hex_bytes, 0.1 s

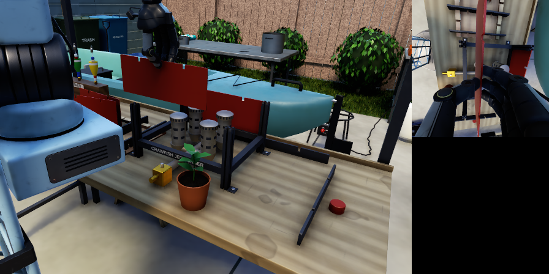R -144 185 976, 8 99 14, 51 -16 84, 0, tips 0 -11 175, 30 9 178, 0 10 178, -30 10 178. Base. Camera 544, 1 42 91, 100 -3 0

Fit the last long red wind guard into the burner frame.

70478E7C9800800800FFF800800800800800800800800800800800800800800800
